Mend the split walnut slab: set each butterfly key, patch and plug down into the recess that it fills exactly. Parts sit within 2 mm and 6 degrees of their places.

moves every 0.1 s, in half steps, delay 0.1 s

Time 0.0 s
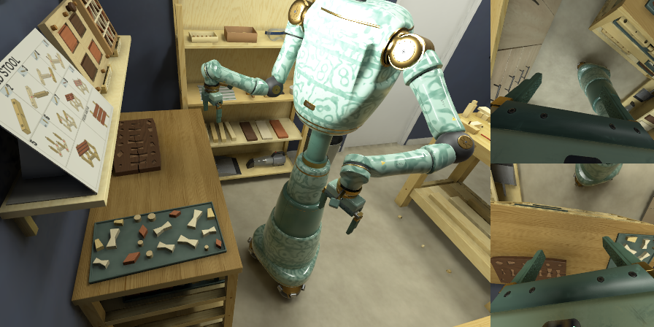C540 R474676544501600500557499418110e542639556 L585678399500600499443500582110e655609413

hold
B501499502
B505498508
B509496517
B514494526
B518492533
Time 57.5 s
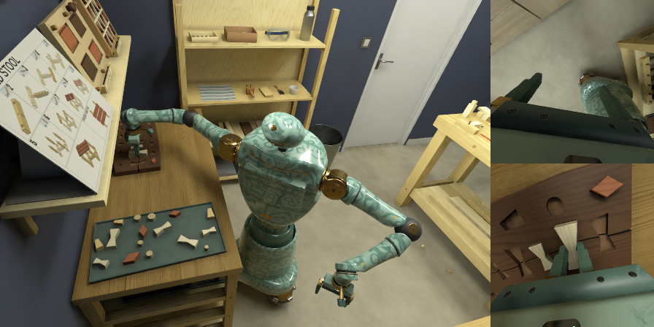C540 R375742547499600500523500403019e444695569 L612795389500600499409500542110e671711419

R500514500
R500514500
R500514500
R500512500
hold
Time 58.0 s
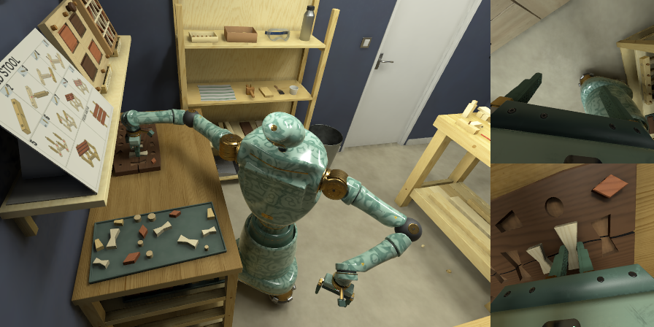C540 R375744547499600500523500403019e444696569 L613795389500600499409500542110e671711419

hold
R500506500
R500502500500500500510
R500502500500500500509
hold
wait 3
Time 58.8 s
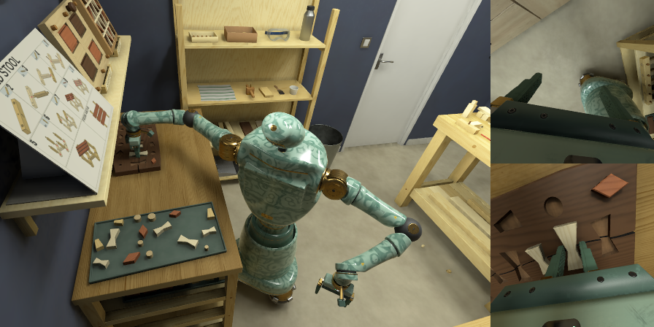C540 R375744547499600500523500403028e444696569 L612795389500600499409500542110e671711419

hold
R500482500e498500499
R502464494e497496497
R509462471500498500500
R517470444500494500507
R523482419500494500500
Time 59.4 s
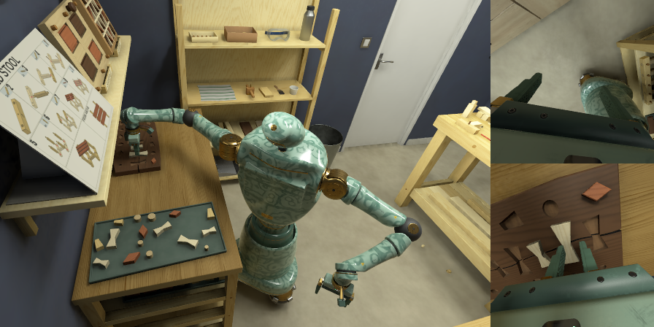C540 R376738542499600500524500403028e444695569 L612795389500600499409500542110e671711419

R529492403498494499500
R531496397498492499500e480496480
R530498399500494500500e475502473
R530500396500494500500
R531500397498492499500
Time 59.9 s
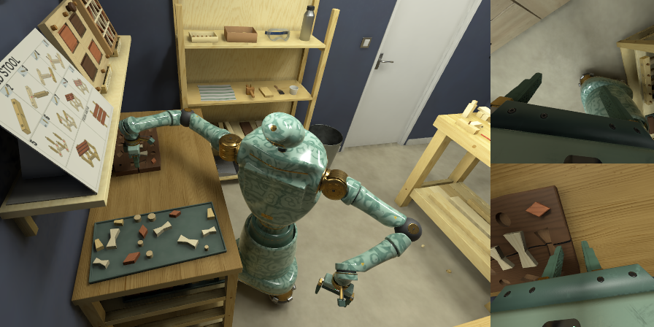C540 R384736516499600500530501404035e440692564 L612795389500600499409501542110e671711419

R531498397498492499500
R531498400498494499500
R530498399498494499500
R530498399500494500500
R531500397500494500500
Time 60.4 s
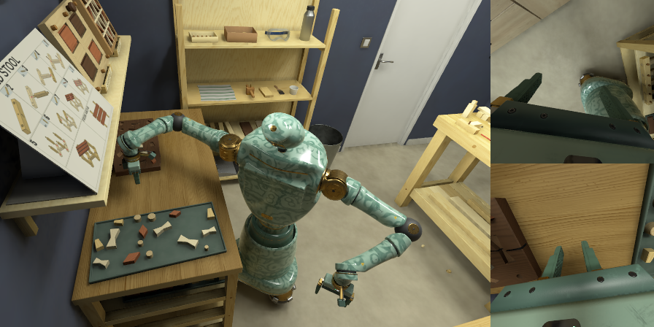C540 R393736487500600500536500407035e430692552 L612795389500600499409501542110e671711419

R530500399498492499500
R530498399497492500500
R530498402499494502500e473508418
R530498402500494500500e478502415
R530498399500492500500
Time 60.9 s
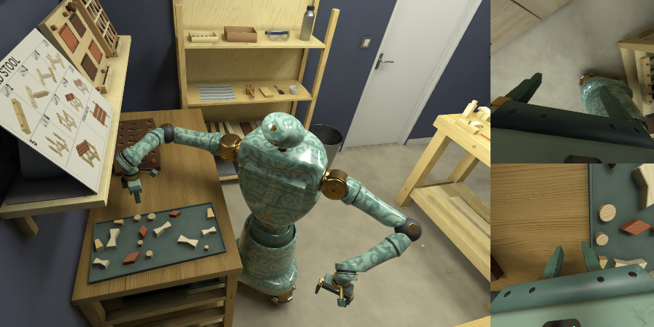C540 R401736459500600500542500409035e421695530 L612795389500600499409501542110e671711419

R531498397499492502500
R531498397497494500500
R530498402498494499500
R530500402500494500500
R528506407499494502500
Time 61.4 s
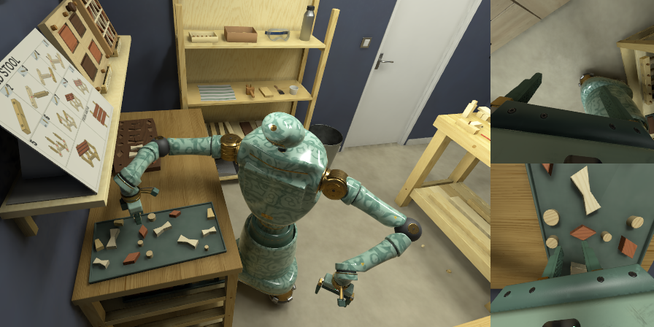C540 R410736431501600500547500412035e419696504 L612795389500600499409501542110e671711419

R524512420499492502500
R517522444497492500500
R509526468497494500500
R502522486499494502500
R500514497
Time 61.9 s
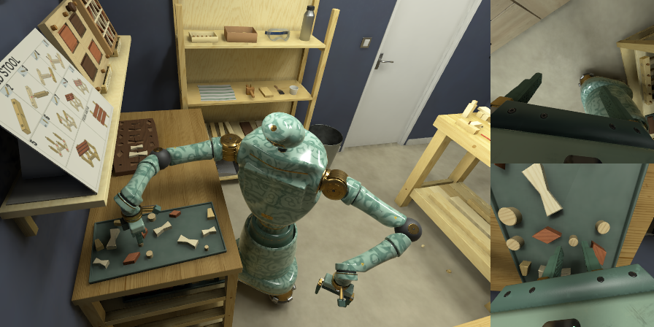C540 R415741415501600500553500415035e422698487 L612795389500600499409501542110e671711419

R500506500500498500500
hold
hold
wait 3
R500510503
R500522503
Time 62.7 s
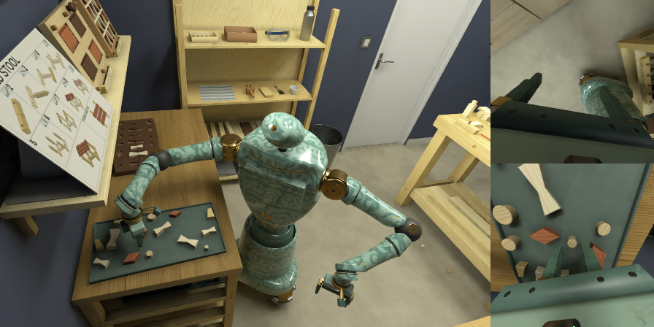C540 R415743415500600500554500416035e423699486 L612795389500600499409500542110e671711419

R502524501
R502520501
R502514501
R500508500498500499500
hold
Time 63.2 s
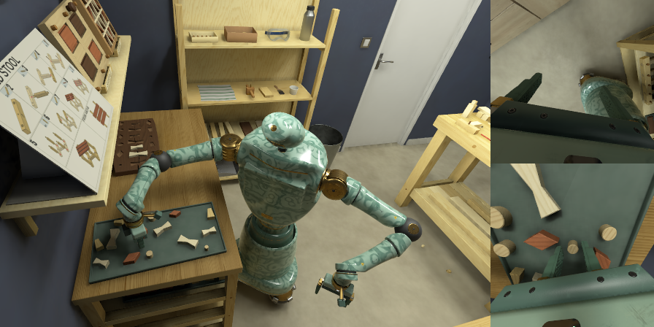C540 R415749415500600500554500416035e423702487 L612795389500600499409500542110e671711419

hold
hold
R502498501500500500465
hold
hold
hold
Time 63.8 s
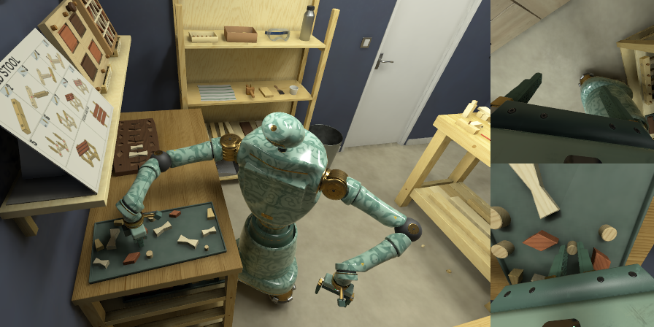C540 R415749415501600500554499416019e423702487 L612795389500600499409500542110e671711419

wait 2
R499482502
R500462503
R499442510
R496434523
R491444553
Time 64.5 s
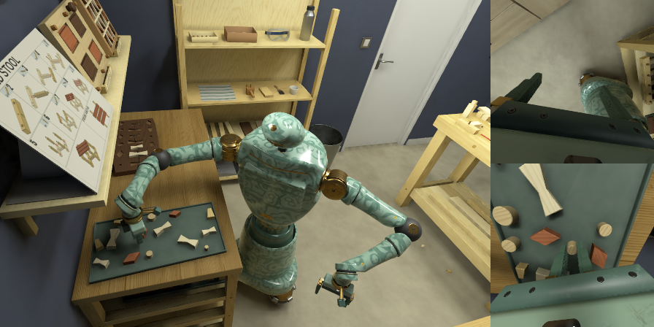C540 R415742416501600499554499416018e422698487 L612795389500600499409500542110e671711419

R485460585
R480480602
R478494608
R481502608
R481502608
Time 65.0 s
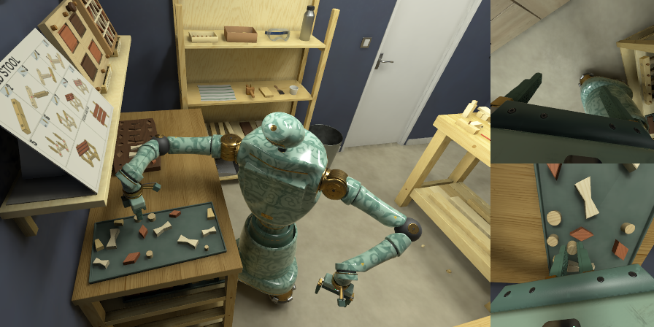C540 R410732437500600499554499416018e419694508 L612795389500600499409500542110e671711419

R479500609
R479500609
R479502606
R479502609
R479500606
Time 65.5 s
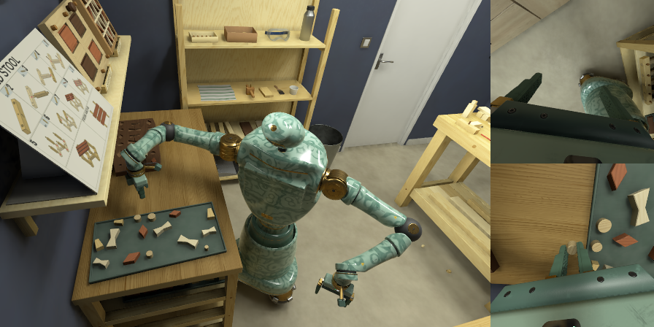C540 R404732466500600499554499416018e423694535 L612795389500600499409500542110e671711419

R478500608
R479500606
R479500606
R479500606e545500561
R479500609e546508556
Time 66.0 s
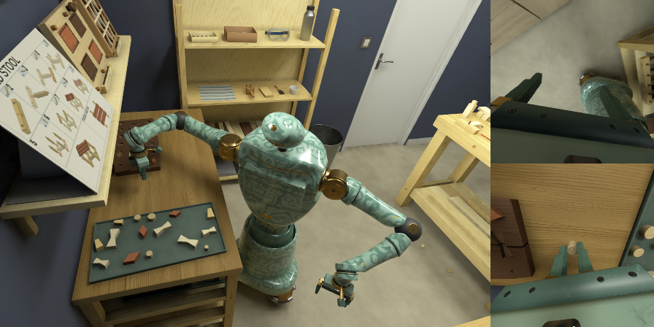C540 R399732495501600499554499416018e434692557 L612795389500600499409500542110e671711419

R481500608e546510551
R479500606e544510544
R479500604e538510536
R480502605e533514529
R479500606e530516523
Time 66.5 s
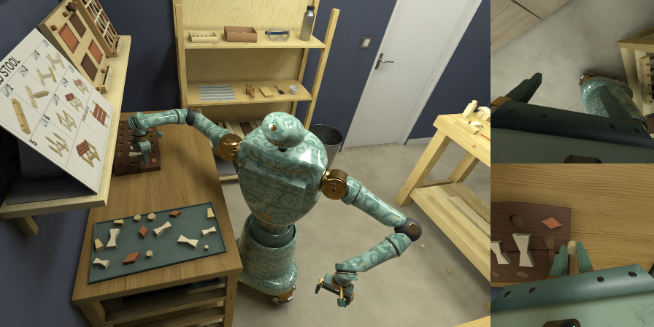C540 R393732524500600499554499416018e446695571 L612795389500600499409500542110e671711419

R479500606e528516519
R480500605e524514515
R479500606e513514509
R478498605e506514502
R478500605e500504500
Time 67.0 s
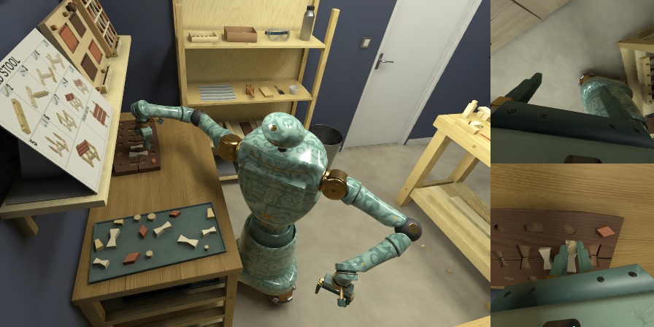C540 R387733554501600499554499416018e453699576 L612795389500600499409500542110e671711419

R478500605e495496496
R477498602e484496488
R478502595e477506480
R482508582
R487518560
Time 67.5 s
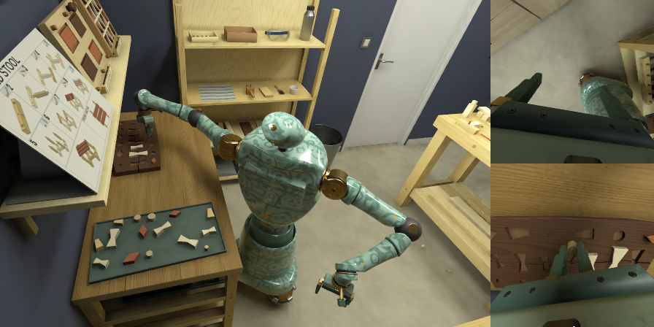C540 R381733582500600498554498416018e450699573 L612795389500600499409500542110e671711419

R491522537
R494518516
R496510505
R497504500
hold
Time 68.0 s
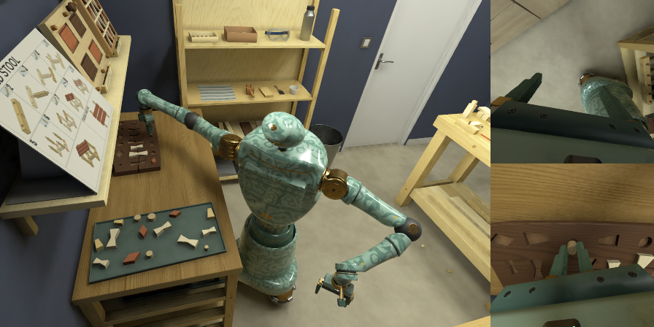C540 R379738592500600499554499416018e446701570 L612795389500600499409500542110e671711419

hold
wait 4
R501506498499500502500
R500514497
R501516498
R500512500
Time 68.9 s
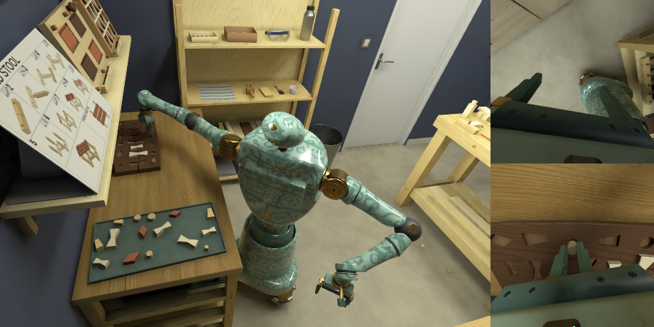C540 R379740591499600499554500416018e446702570 L612795389500600499409500542110e671711419

R500510500502500501500
R500508500
R500510500
R500514500
hold
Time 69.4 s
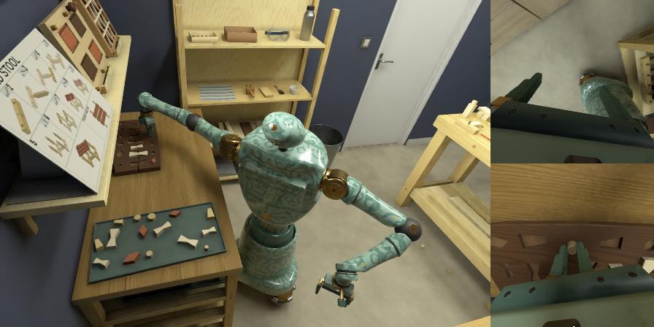C540 R379742591498600500554501416018e447704571 L613795389500600499409500542110e671711419

hold
R500504503
R500502503498500499510
R500500503498500499509
R500500500500500500500
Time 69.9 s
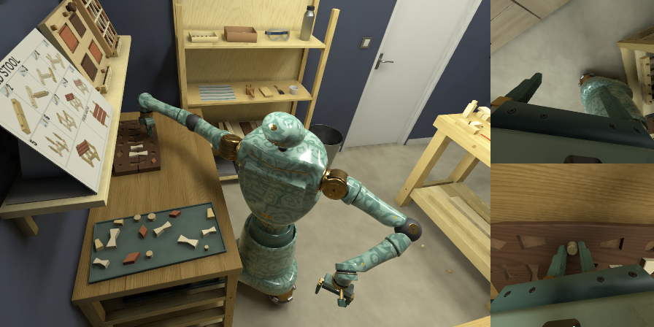C540 R379743591499600499554500416028e447704571 L612795389500600499409500542110e671711419

hold
hold
hold
R500486503
R502474501
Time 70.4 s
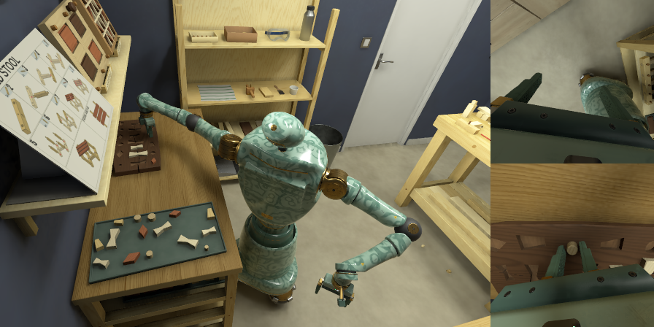C540 R379742591499600499554500416027e447704571 L612795389500600499409501542110e671711419

R500478500
R497490500
hold
hold
R502500501500500500473
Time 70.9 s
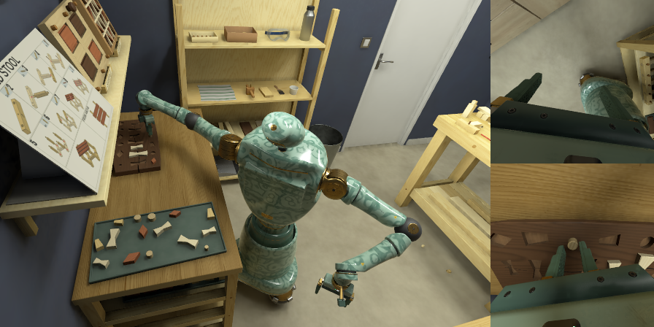C540 R379739591499600499554500416027e447701571 L612795389500600499409501542110e671711419

hold
R500500500
hold
hold
R500508500
R500516500
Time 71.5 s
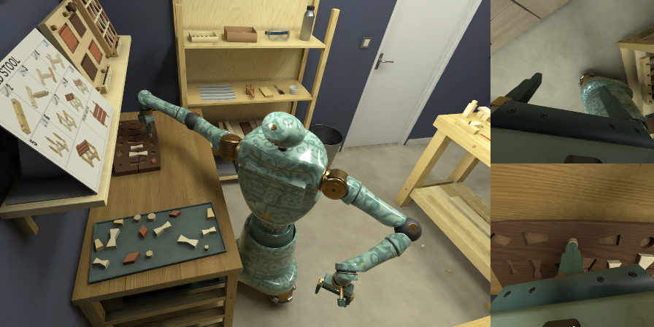C540 R379739591499600499554500416000e447701571 L612795389500600499409500542110e671711419

R500520500
R500524500e501518498
R500528500e504522498
R500530500
hold
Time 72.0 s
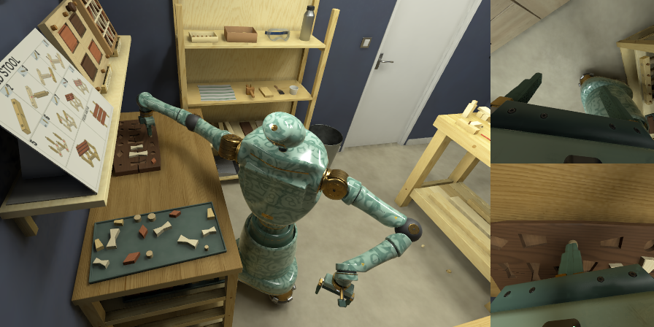C540 R379741591498600500554501416000e447704570 L613795389500600499409500542110e671711419

hold
R500518500
R500510500
R500506500
hold
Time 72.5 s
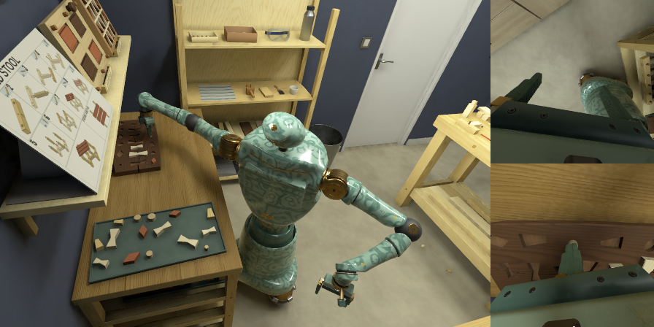C540 R379741591499600500554501416000e447704570 L613795389500600499409500542110e671711419

hold
R500490497
R502476489
R506472463
R511480438500500500540
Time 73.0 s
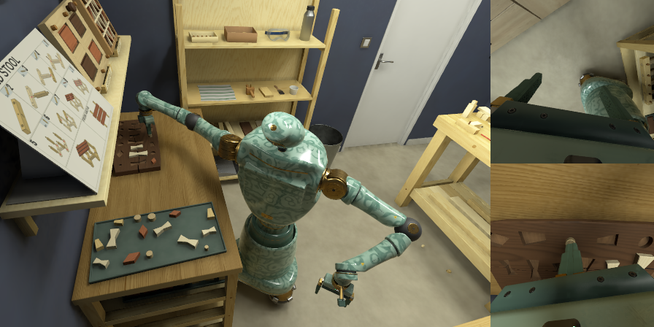C540 R379738589499600500554500416000e447702571 L612795389500600499409501542110e671711419

R514490417500500500540
R517496401498500499540e521498516
R518498397e513496509
R517498395e505490504
R518500394e496488499
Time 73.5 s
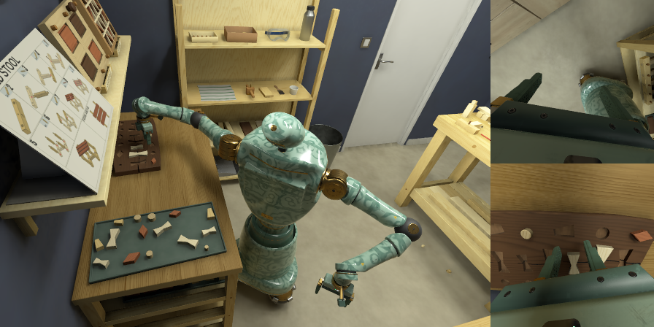C540 R383736565499600500554501416043e453702575 L612795389500600499409501542110e671711419

R518500394e491486495
R517498395e487486491
R517498395e481488486
R517498395e475488481
R517498395e467484474
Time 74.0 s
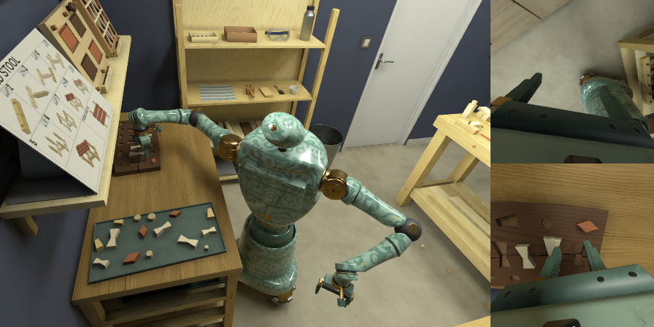C540 R388736536499600500554500416043e450698573 L612795389500600499409501542110e671711419

R517498395e464484468
R517500395e459488462
R517500395e456492456
R517498395e457492455
R518498397e454492444
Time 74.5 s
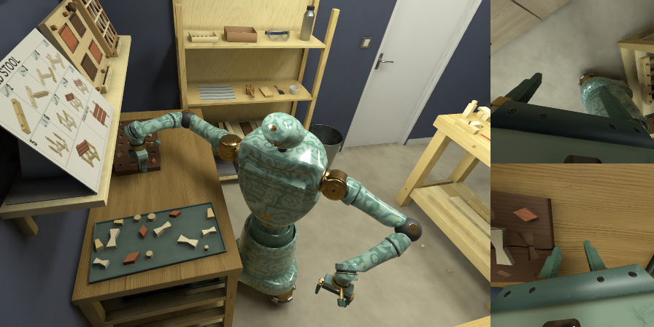C540 R393736507500600500554500416043e440695564 L612795389500600499409501542110e671711419

R517498398
R517498395
R516498400
R517498398
R517498395
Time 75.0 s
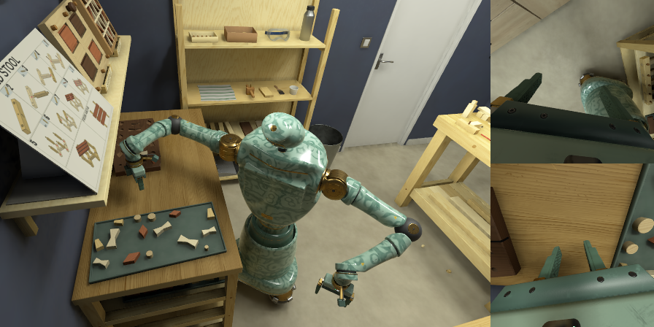C540 R398736479500600500554500416043e427693547 L612795389500600499409501542110e671711419

R517498398
R519500399e474498414
R515506407e483498422
R513510418
R509522444
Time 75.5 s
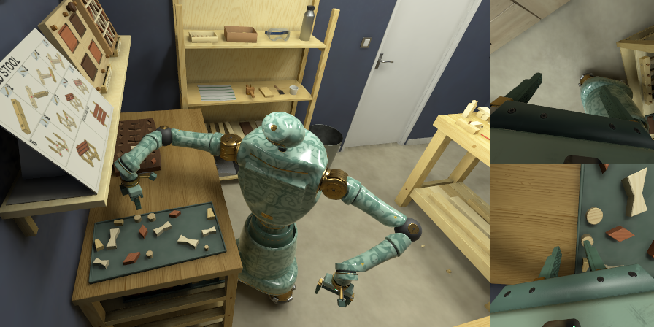C540 R402737452500600500554500416043e420694523 L612795389500600499409500542110e671711419

R506528466
R502522486
R501512496
hold
hold
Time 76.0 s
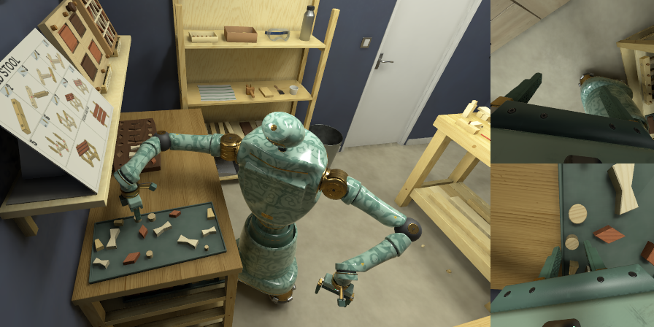C540 R403743445500600500554500416043e419696516 L612795389500600499409500542110e671711419

hold
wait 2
R500510503
R500522503
R499524502
R500520500501500498500
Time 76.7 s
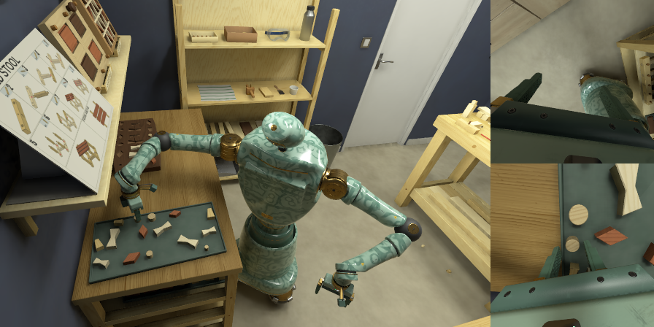C540 R403745445500600499554499416043e419697516 L612795389500600499409500542110e671711419

R500514500
R500506500
R502502501
hold
hold
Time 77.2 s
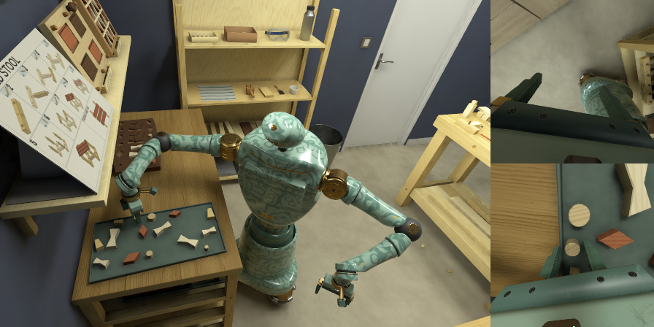C540 R403749445501600500554500416043e419698516 L612795389500600499409500542110e671711419

R500498500500500500460
R500498500500500500460
R500500500500500500471
hold
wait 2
R500482503
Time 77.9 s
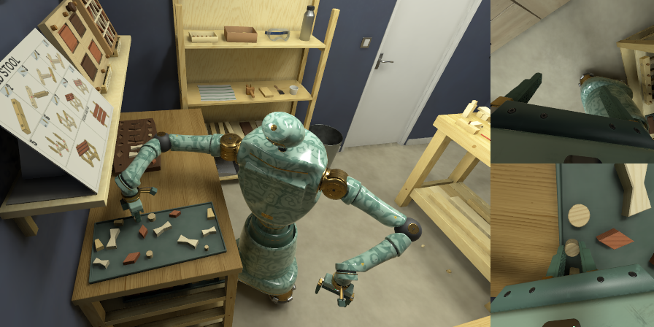C540 R403749445501600500554500416026e419698516 L612795389500600499409500542110e671711419

R500462503
R499442510
R499436523
R495444554
R492462586500500500500
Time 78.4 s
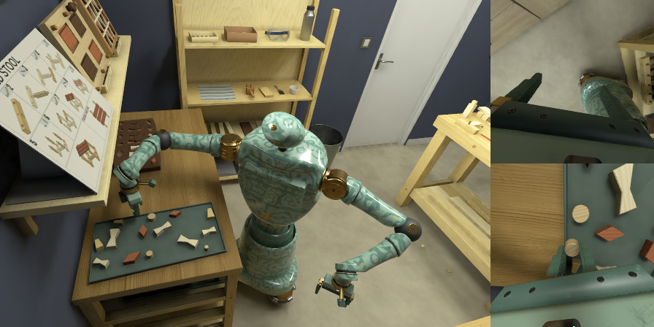C540 R403738447501600500554499416026e419694517 L612795389500600499409500542110e671711419

R490480603
R491494608
R491500608
R491502608
R491502608e540502579
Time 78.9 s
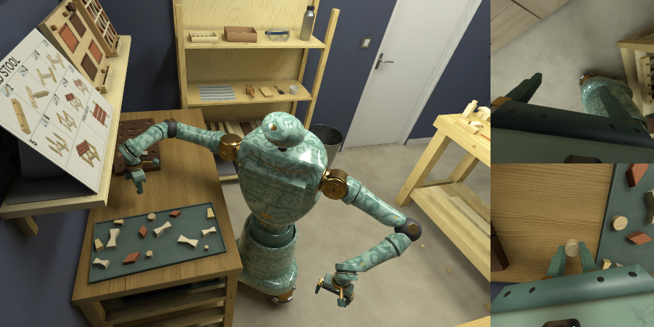C540 R400732474500600499554499416026e425693541 L612795389500600499409500542110e671711419

R491500608e545506576
R489500607e547508570
R491500608e548510563
R491500608e549510556
R491502608e550510552
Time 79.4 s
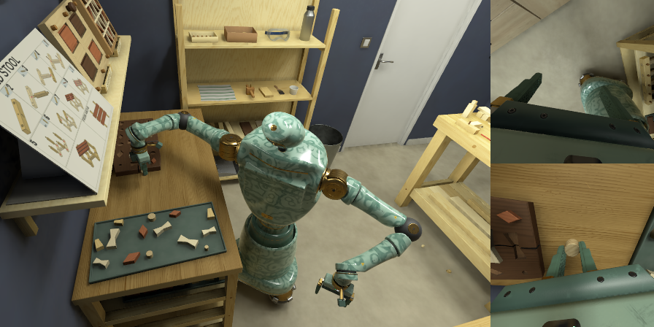C540 R397732503500600499554499416026e437695562 L612795389500600499409500542110e671711419

R489500607e550512546
R489500607e547514541
R491500608e541514533
R491502608e540506530
R491506598e537504524
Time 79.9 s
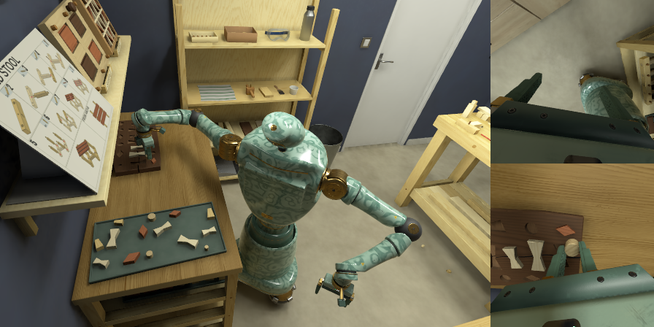C540 R394732533500600499555499416026e451699574 L612795389500600499409500542110e671711419

R492510583
R493518563
R496524539
R498520517
R499512507
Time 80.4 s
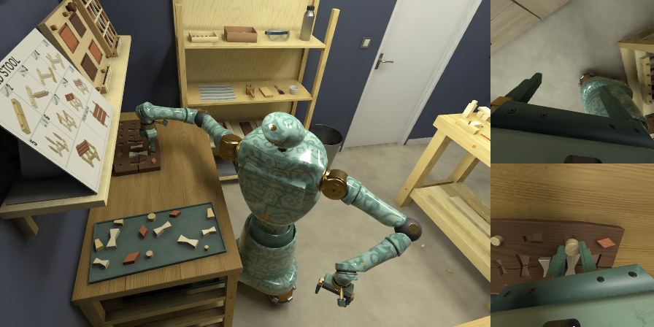C540 R392736553500600500554500416026e457702578 L612795389500600499409500542110e671711419

hold
R500500500
hold
hold
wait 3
R500506500
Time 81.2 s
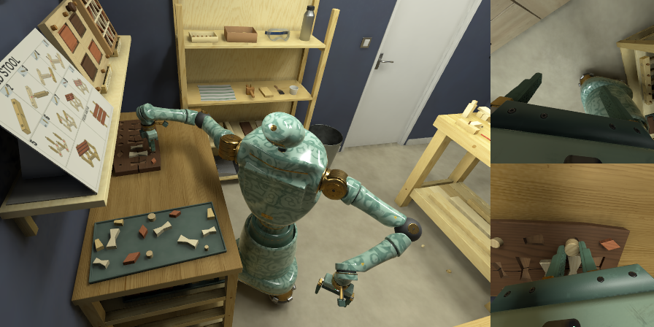C540 R392738554500600500554500416026e458703578 L612795389500600499409500542110e671711419

R500514500
R500514500
R500512500
R500510500
R500510500
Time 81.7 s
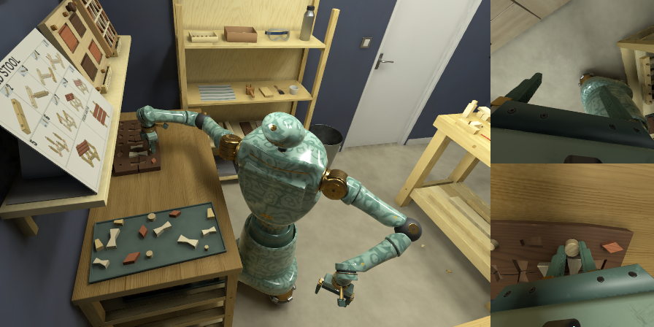C540 R392741554500600500554500416026e458705578 L612795389500600499409500542110e671711419

R500508500e500516497
R500512500e500516497
hold
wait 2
R502504501
R502502501500502500510
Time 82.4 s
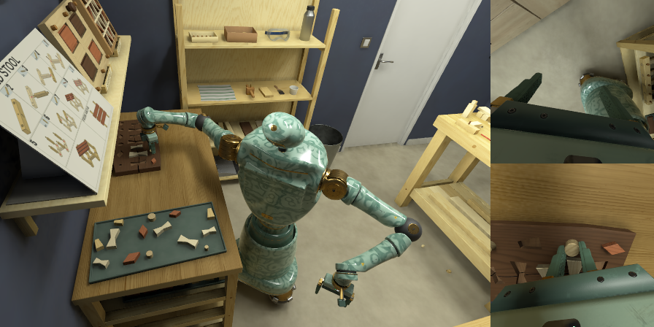C540 R392742554500600500554500416026e458707578 L612795389500600499409500542110e671711419

R500500500500500500509
R500500500
hold
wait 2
R502486501
R500474500
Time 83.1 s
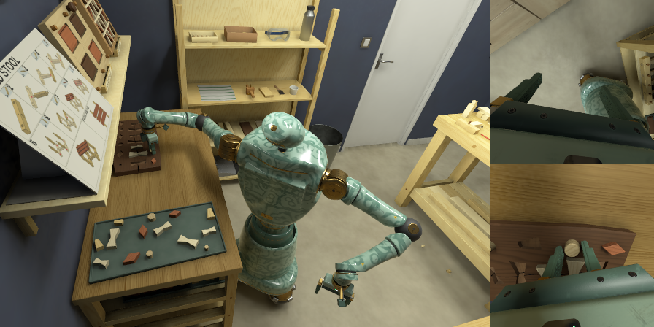C540 R392743554500600500554500416035e458707578 L612795389500600499409500542110e671711419

R500478500
R499490502
hold
hold
R500500500500502500465
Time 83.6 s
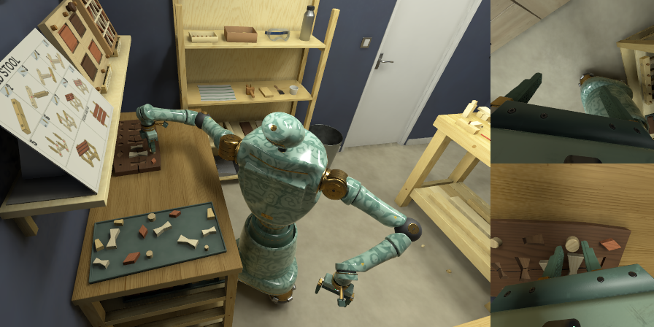C540 R392739554500600500554500416035e458704578 L612795389500600499409500542110e671711419

hold
hold
hold
R502500501
R502508501
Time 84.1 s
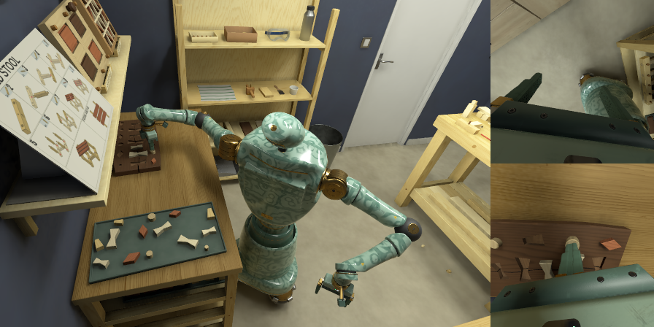C540 R392739554500600500554500416000e458704578 L612795389500600499409500542110e671711419

R500516500
R500520500
R500522500e504524498
R500528500
R500530500
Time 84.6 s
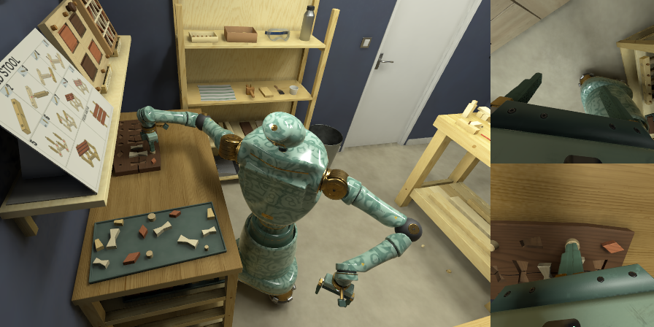C540 R392741554499600500554501416000e458706578 L613795389500600499409500542110e671711419

hold
hold
R500516500
R500506500
R500504500
